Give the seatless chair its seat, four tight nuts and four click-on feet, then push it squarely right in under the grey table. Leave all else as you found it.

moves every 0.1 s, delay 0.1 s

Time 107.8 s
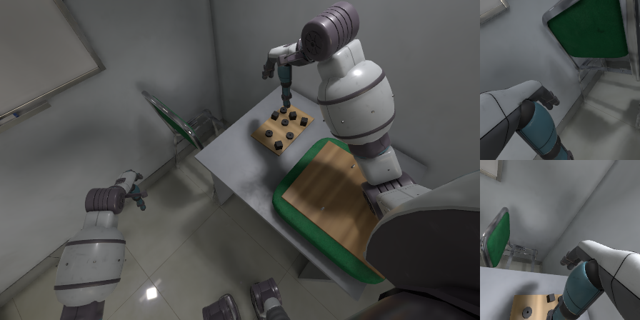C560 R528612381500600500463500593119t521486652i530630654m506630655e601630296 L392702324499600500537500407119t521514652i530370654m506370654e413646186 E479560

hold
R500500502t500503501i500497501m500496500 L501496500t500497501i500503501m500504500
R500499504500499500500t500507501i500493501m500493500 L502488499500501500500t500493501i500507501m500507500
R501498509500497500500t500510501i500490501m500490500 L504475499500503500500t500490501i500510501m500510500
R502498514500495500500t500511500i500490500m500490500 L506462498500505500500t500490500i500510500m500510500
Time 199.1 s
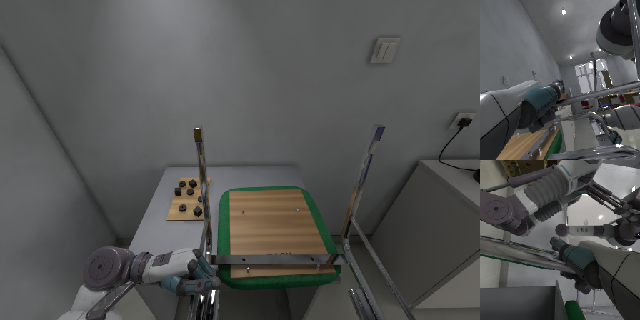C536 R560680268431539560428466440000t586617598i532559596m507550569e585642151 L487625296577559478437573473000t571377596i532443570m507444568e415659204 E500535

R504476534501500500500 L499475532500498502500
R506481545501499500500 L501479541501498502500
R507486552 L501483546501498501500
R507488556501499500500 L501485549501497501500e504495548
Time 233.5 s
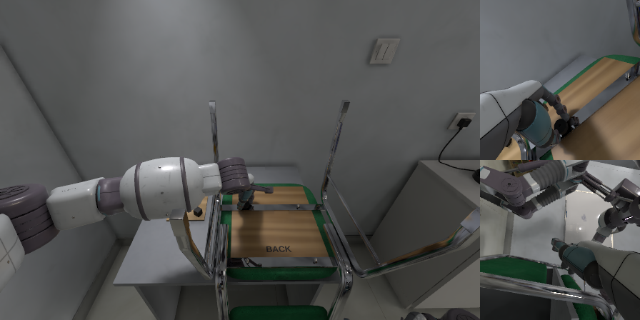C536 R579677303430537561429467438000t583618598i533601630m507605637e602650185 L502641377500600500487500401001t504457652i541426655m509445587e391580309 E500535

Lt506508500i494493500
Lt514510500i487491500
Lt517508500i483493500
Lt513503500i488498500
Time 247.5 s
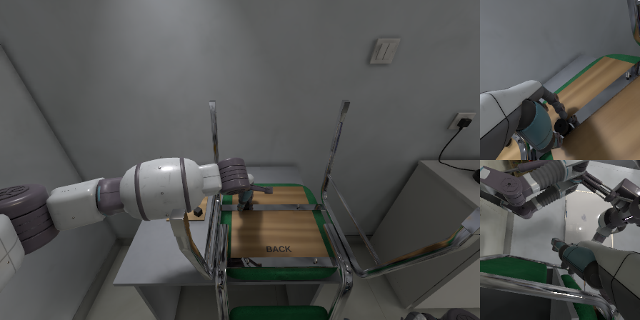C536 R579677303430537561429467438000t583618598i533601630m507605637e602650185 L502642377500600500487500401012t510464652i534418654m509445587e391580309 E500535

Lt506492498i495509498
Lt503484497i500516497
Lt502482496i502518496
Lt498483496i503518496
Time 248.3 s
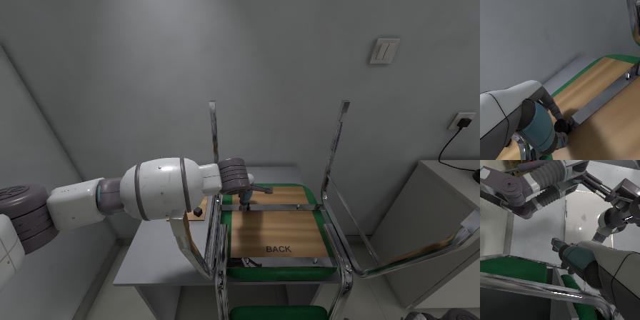C536 R579677303430537561429467438000t583618598i533601630m507605637e602650185 L502642377500600500487500401012t518464653i526418655m509445587e391580309 E500535

Lt499479496i503520494
Lt501480497i501520495
Lt504480497i500519495
Li498518495
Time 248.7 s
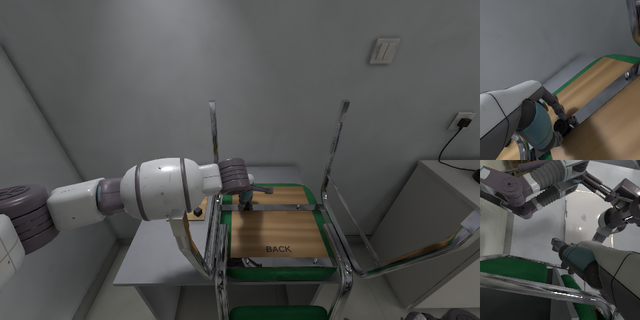C536 R579677303430537561429467438000t583618598i533601630m507605637e602650185 L503642377500600500487500401005t508459652i535422654m509445587e391580309 E500535

Lt497500501i503501500
Lt496503501i504498500
Lt498504500i502496499
Lt504507500i496493500
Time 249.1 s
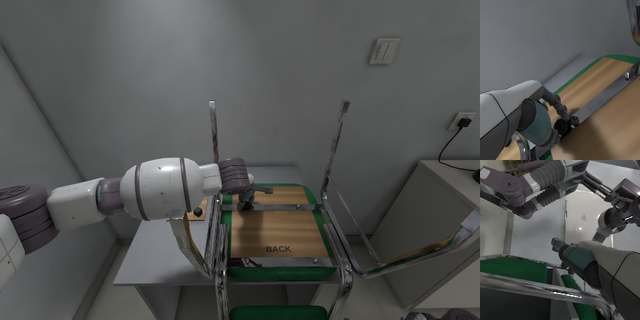C536 R579677303430537561429467438000t583618598i533601630m507605637e602650185 L502642377500600500487500401001t503456653i541426655m509445587e391580309 E500535

Lt512510500i488491500
Lt517509500i484492500
Lt515505500i487497500
Lt508496499i493505499
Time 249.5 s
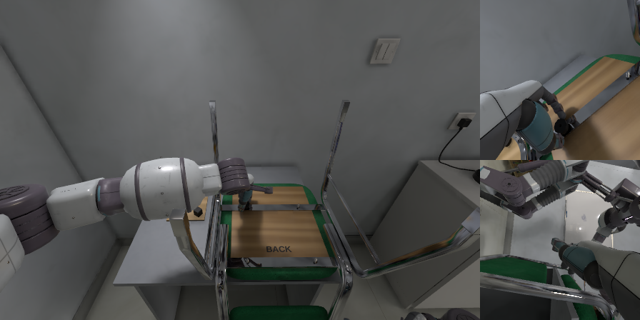C536 R579677303430537561429467438000t583618598i533601630m507605637e602650185 L502642377500600500487500401015t514466653i530416654m509445587e391580309 E500535

Lt504487497i499513497
Lt502482496i501517496
Lt498484496i502517496
Li504517496
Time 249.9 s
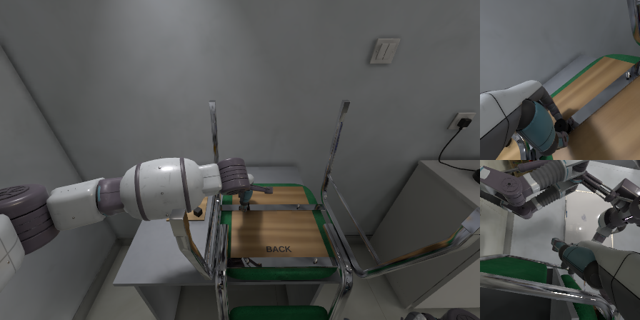C536 R579677303430537561429467438000t583618598i533601630m507605637e602650185 L502642377500600500487500401011t522463652i523419654m509445587e391580309 E500535

Lt497484496
Lt497483496i505518495
Lt498481496i505518495
Lt499480496i505519495
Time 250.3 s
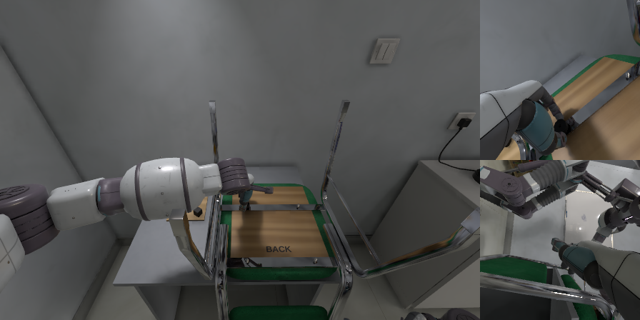C536 R579677303430537561429467438000t583618598i533601630m507605637e602650185 L502642377500600500487500401010t516462652i527420654m509445587e391580309 E500535

Lt500480497i503519495
Lt502480497i501519495
Lt503481497i498518495
Lt496498500i503502500
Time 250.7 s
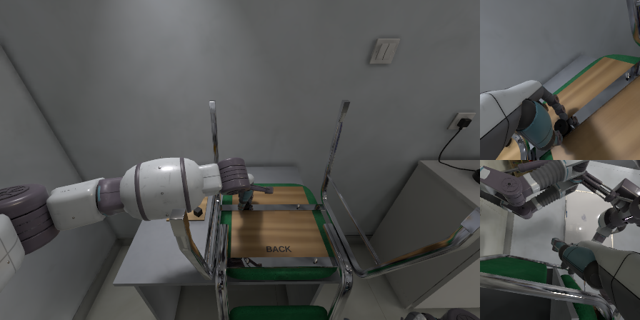C536 R579677303430537561429467438000t583618598i533601630m507605637e602650185 L502642377500600500487500401003t508458653i537424655m509445587e391580309 E500535

Lt495501500i504499500
Lt496502500i503498499
Lt502505500i499495500
Lt509509500i491491500
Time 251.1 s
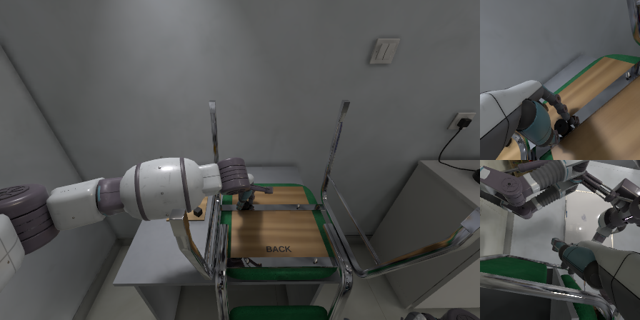C536 R579677303430537561429467438000t583618598i533601630m507605637e602650185 L502642377500600500487500401002t502457653i542425654m509445587e391580309 E500535

Lt516510500i485491500
Lt516507500i484494500
Lt511500499i491501499
Lt506490498i497511498
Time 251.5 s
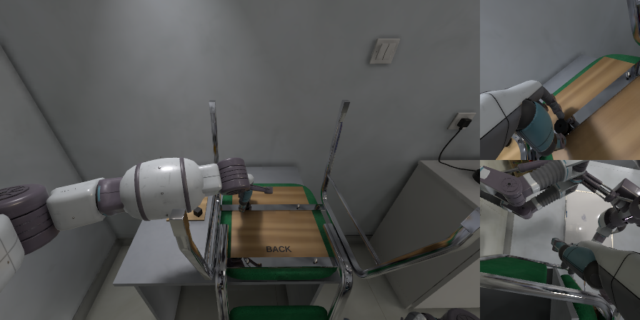C536 R579677303430537561429467438000t583618598i533601630m507605637e602650185 L502642377500600500487500401017t517467653i527415654m509445587e391580309 E500535

Lt503483496i501517496
Lt498483496i502518496
Li503517496
Lt497484496i504517495
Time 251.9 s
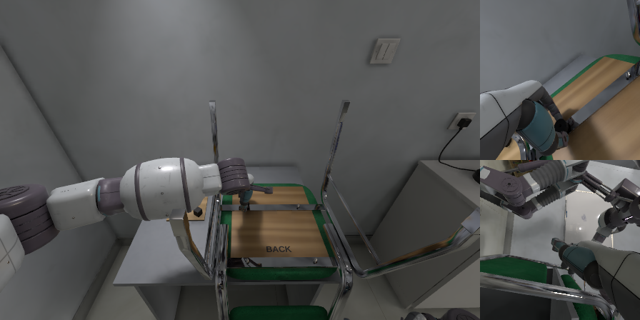C536 R579677303430537561429467438000t583618598i533601630m507605637e602650185 L502642377500600500487500401011t521463652i523418654m509445587e391580309 E500535

Lt497483496i505518495
Lt497482496i505518495
Lt498480496i505519495
Lt499480496i504519494
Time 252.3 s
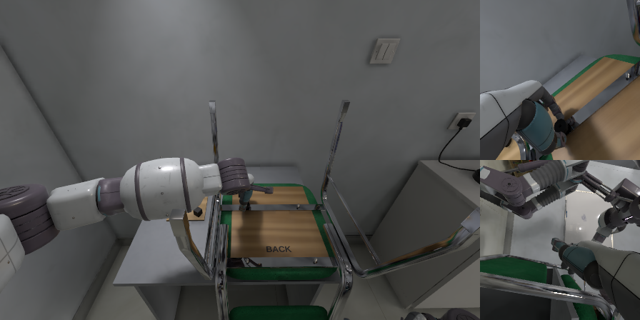C536 R579677303430537561429467438000t583618598i533601630m507605637e602650185 L502642377500600500487500401011t517463652i528419654m509445587e391580309 E500535

Lt501479497i502520495
Lt503479497i499520495
Lt496496500i502504500
Lt496499499i503501499
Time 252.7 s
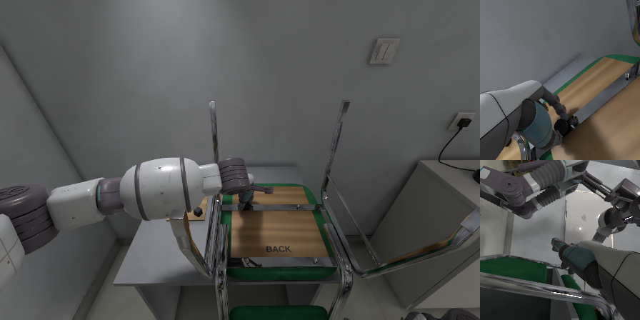C536 R579677303430537561429467438000t583618598i533601630m507605637e602650185 L502642377500600500487500401004t507458653i538424655m509445587e391580309 E500535

Lt496501500i504499499
Lt499503500i501497500
Lt506507500i494493500
Lt514509500i486491500
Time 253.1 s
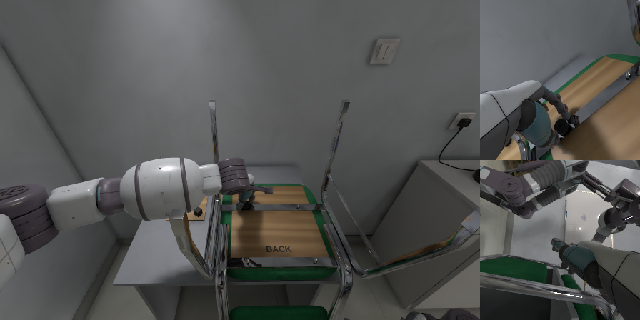C536 R579677303430537561429467438000t583618598i533601630m507605637e602650185 L502642377500600500487500401003t502458653i543424654m509445587e391580309 E500535

Lt517508500i483492500
Lt513503499i488498499
Lt507494498i494507498
Lt504486497i500515497
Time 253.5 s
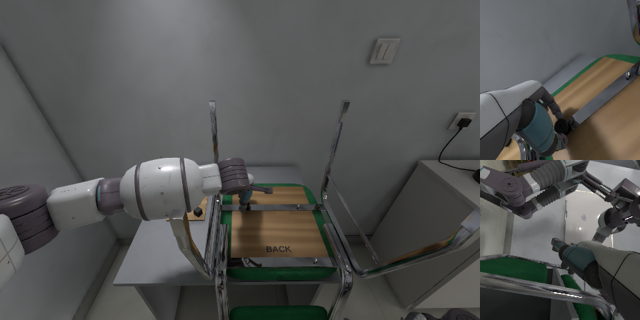C536 R579677303430537561429467438000t583618598i533601630m507605637e602650185 L502642377500600500487500401017t520467653i525415654m509445587e391580309 E500535

Lt503482496i502518496
Lt499483496i503518496
Lt498483496i504518496
Lt497482496
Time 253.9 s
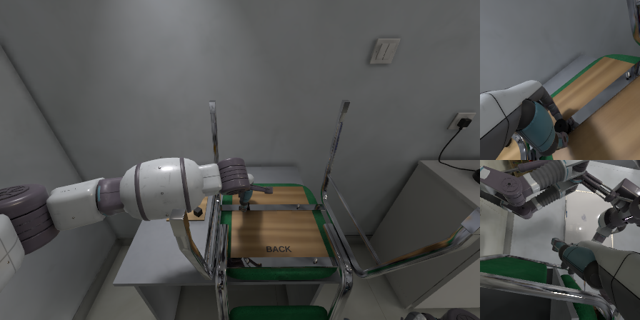C536 R579677303430537561429467438000t583618598i533601630m507605637e602650185 L502642377500600500487500401013t520464652i524418654m509445587e391580309 E500535

Lt497481496i505519495
Lt498480496i505519495
L499501500t500479496i505519494
Lt502480496i503519494
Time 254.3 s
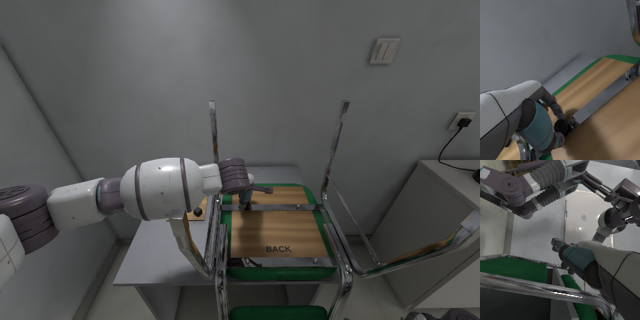C536 R579677303430537561429467438000t583618598i533601630m507605637e602650185 L503642377500600500487500401009t512462652i530420655m509445587e391580309 E500535

Lt503480497i500519495
Li497518495
Lt497500501i503502500
Lt496503501i504498500
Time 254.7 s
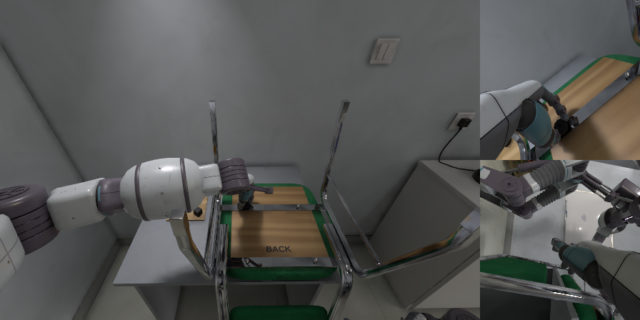C536 R579677303430537561429467438000t583618598i533601630m507605637e602650185 L503642377500600500487500401000t504455652i539426654m509445587e391580309 E500535

Lt497504500i503497500
Lt503506500i498494500
Lt511509500i490491500
Lt517509500i484491500
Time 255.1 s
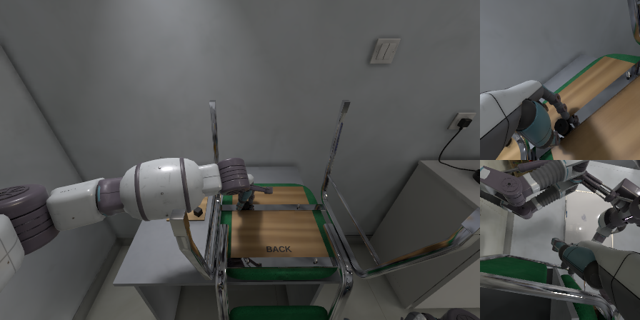C536 R579677303430537561429467438000t583618598i533601630m507605637e602650185 L502642377500600500487500401007t504460653i540422654m509445587e391580309 E500535

Lt515506500i485495500
Lt510498499i492503499
Lt505489497i498512497
Lt502483496i501518496
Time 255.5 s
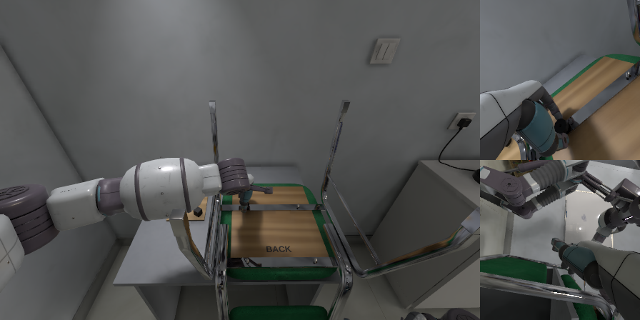C536 R579677303430537561429467438000t583618598i533601630m507605637e602650185 L502642377500600500487500401014t522465652i524417654m509445587e391580309 E500535

Lt498484496i502517496
Li503517496
Lt497484496i504517495
Lt497483496i505517495
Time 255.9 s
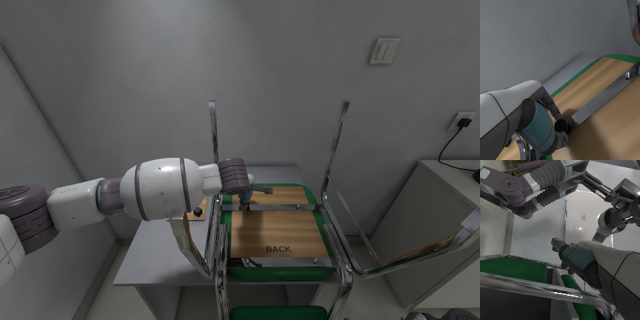C536 R579677303430537561429467438000t583618598i533601630m507605637e602650185 L502642377500600500487500401011t519463652i524419654m509445587e391580309 E500535

Lt497482496i505518495
Lt498481496i505518495
Lt499480497i503519495
Lt501480497i502519495
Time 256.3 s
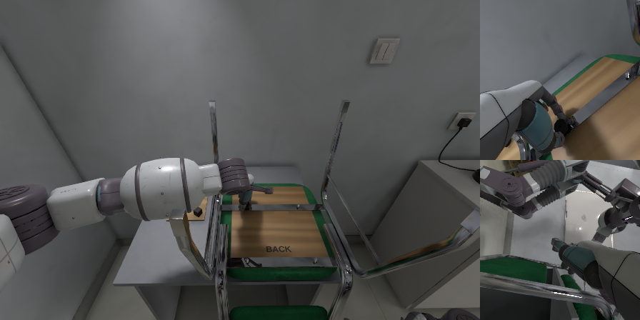C536 R579677303430537561429467438000t583618598i533601630m507605637e602650185 L502642377500600500487500401007t511460652i533421654m509445587e391580309 E500535

Lt503480497i499519495
Lt496497500i503504500
Lt495500500i504500500
Lt496502500i504499499
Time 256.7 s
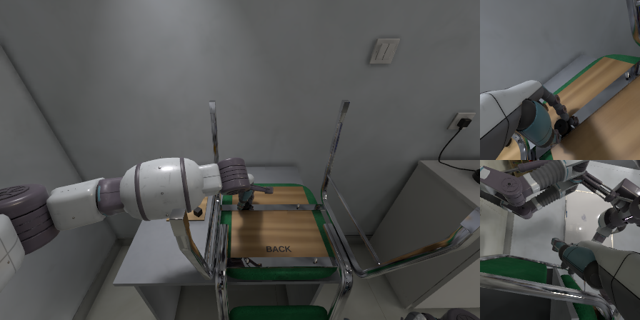C536 R579677303430537561429467438000t583618598i533601630m507605637e602650185 L502642377500600500487500401001t504457653i540425655m509445587e391580309 E500535

Lt500504500i500496499
Lt508508500i493492500
Lt515510500i486491500
Lt517508500i484493500
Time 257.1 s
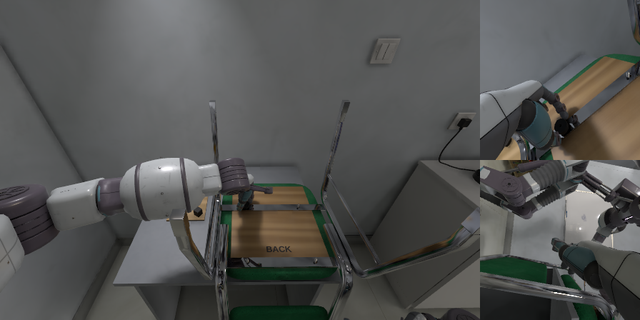C536 R579677303430537561429467438000t583618598i533601630m507605637e602650185 L502642377500600500487500401010t507462653i537419654m509445587e391580309 E500535

Lt512502499i489499499
Lt506492498i495508498
Lt503484497i500516497
Lt502483496i502517496
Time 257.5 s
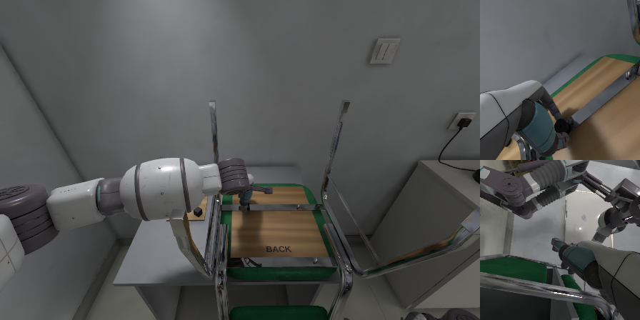C536 R579677303430537561429467438000t583618598i533601630m507605637e602650185 L502642377500600500487500401013t522464652i523417653m509445587e391580309 E500535

Lt498484496i503517496
Lt497484496i504517496
Lt497483496i505518496
Lt497482496i506518495
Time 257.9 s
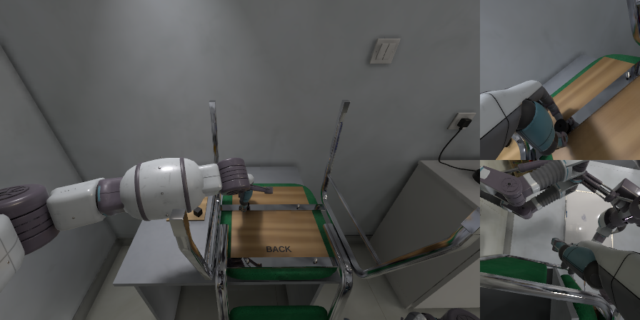C536 R579677303430537561429467438000t583618598i533601630m507605637e602650185 L502642377500600500487500401011t519463652i525419654m509445587e391580309 E500535

Lt497481496i505519495
Lt498480496i503519494
Lt500479496i501520494
Lt502479497i500520495
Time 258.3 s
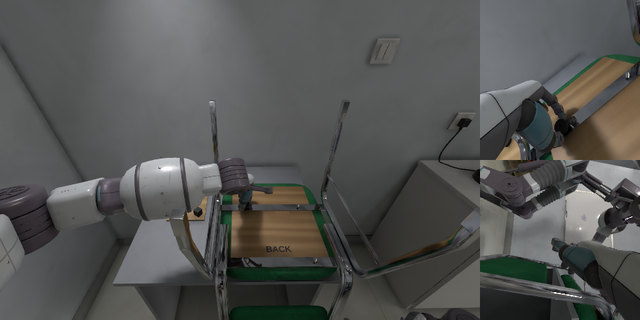C536 R579677303430537561429467438000t583618598i533601630m507605637e602650185 L502642377500600500487500401007t510460652i535422655m509445587e391580309 E500535

hold
Lt496499500i503502500
Lt496501500i504499500
Lt498503500i502497499
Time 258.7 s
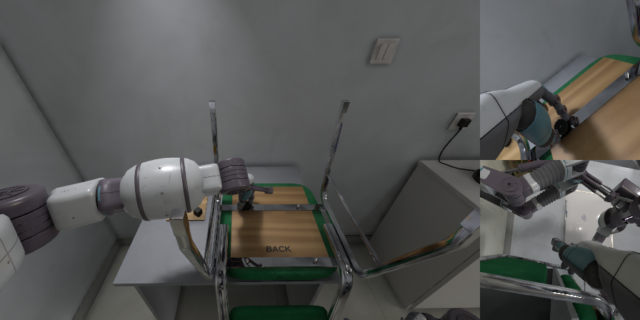C536 R579677303430537561429467438000t583618598i533601630m507605637e602650185 L502642377500600500487500401001t503457653i541425655m509445587e391580309 E500535

Lt504507500i496493499
Lt512510500i488491500
Lt517509500i483492500
Lt515504500i487497500
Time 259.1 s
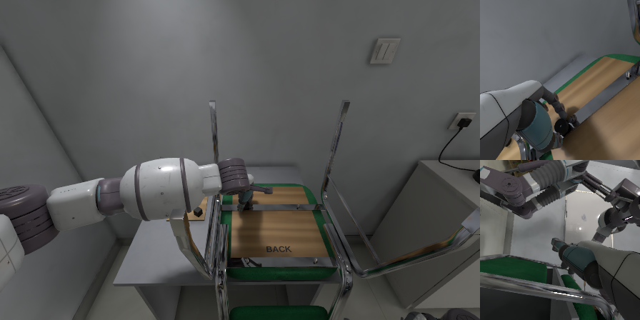C536 R579677303430537561429467438000t583618598i533601630m507605637e602650185 L502642377500600500487500401013t511465653i534417654m509445587e391580309 E500535

Lt508496499i493505499
Lt504487497i499513497
Lt502482496i501518496
Lt499483496i503518496
Lt498483496
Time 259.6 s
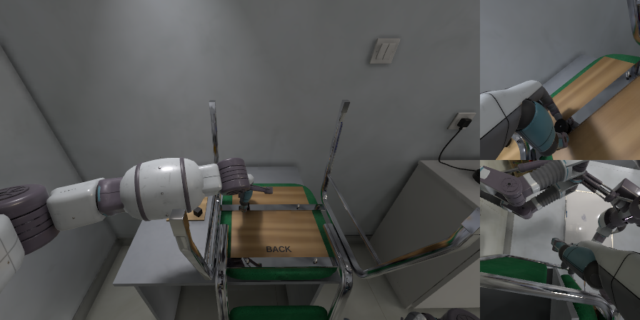C536 R579677303430537561429467438000t583618598i533601630m507605637e602650185 L502642377500600500487500401013t521464652i523418654m509445587e391580309 E500535

Lt498482495i505518495
Lt497481496i505519495
Lt498480496i505519495
Lt499480496i504519495
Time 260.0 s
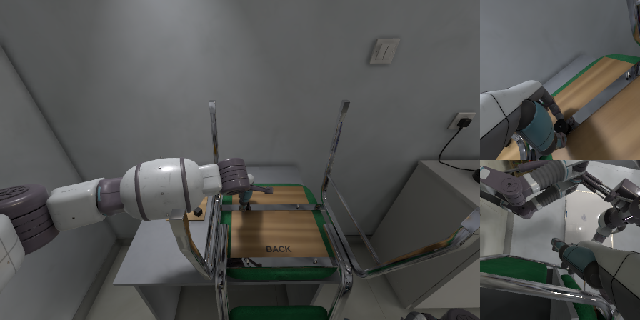C536 R579677303430537561429467438000t583618598i533601630m507605637e602650185 L502642377500600500487500401012t517463652i527419654m509445587e391580309 E500535

Lt501480496i502519494
Lt503480497i501519495
Lt505481497i499518495
Lt497498500i503502500
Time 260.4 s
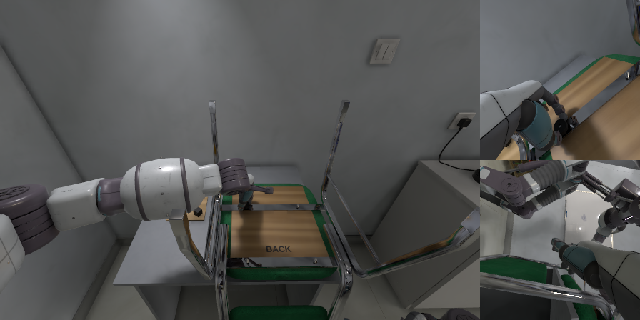C536 R579677303430537561429467438000t583618598i533601630m507605637e602650185 L503642377500600500487500401002t507457652i537424654m509445587e391580309 E500535

Lt496502500i504499499
Lt496503500i503497499
Lt501506500i499495500
Lt509509500i491491500
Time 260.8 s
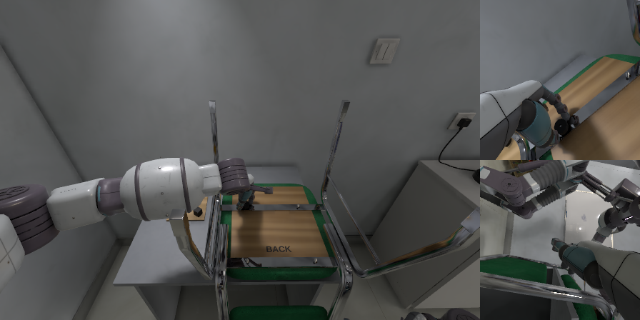C536 R579677303430537561429467438000t583618598i533601630m507605637e602650185 L502642377500600500487500401002t502457652i542425654m509445587e391580309 E500535

Lt516510500i485491500
Lt517507500i485494500
Lt511500500i491502500
Lt506490498i497511498
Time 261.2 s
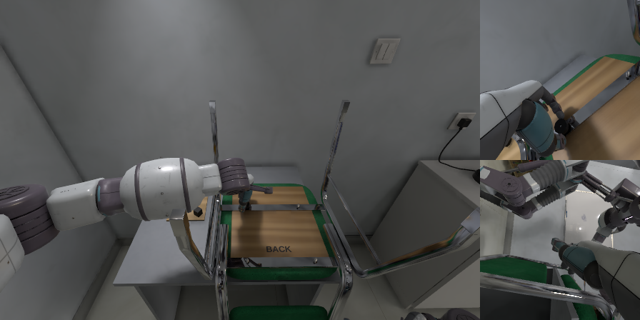C536 R579677303430537561429467438000t583618598i533601630m507605637e602650185 L502642377500600500487500401017t517467652i528415654m509445587e391580309 E500535

Lt502483497i500517497
Lt498484496i502517496
Lt498484496
Lt497484496i504517495
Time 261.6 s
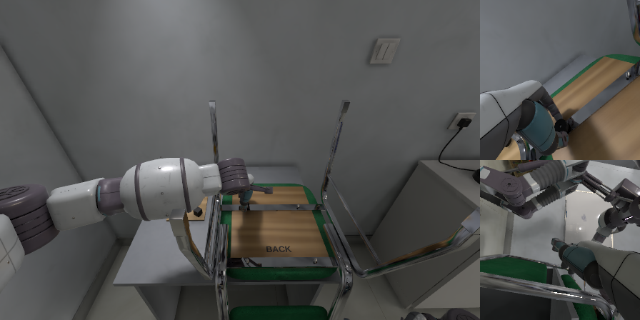C536 R579677303430537561429467438000t583618598i533601630m507605637e602650185 L502642377500600500487500401011t521463652i523419654m509445587e391580309 E500535

Lt498483496i505517495
Lt497482496i505518495
Lt498481496i505518495
Lt499480496i504519495
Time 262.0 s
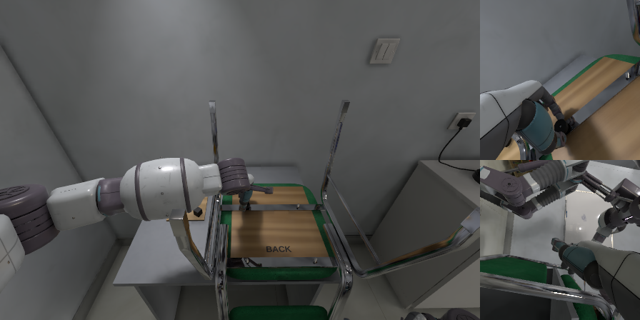C536 R579677303430537561429467438000t583618598i533601630m507605637e602650185 L502642377500600500487500401010t516462652i528419654m509445587e391580309 E500535

Lt501480497i502519495
Lt503480497i499519495
Lt496497500i502503500
Lt495500500i503501500
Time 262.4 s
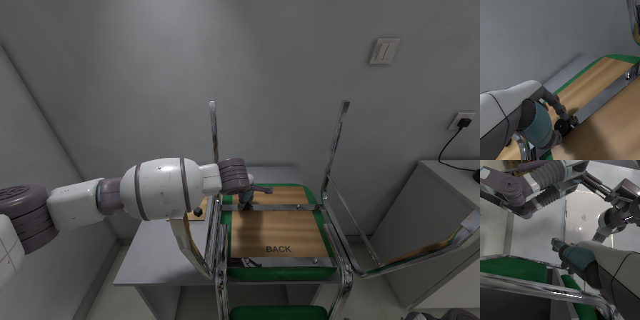C536 R579677303430537561429467438000t583618598i533601630m507605637e602650185 L502642377500600500487500401002t507457653i538425655m509445587e391580309 E500535

Lt495501500i504499500
Lt499503500i501497499
Lt506507500i494493500
Lt514510500i487491500
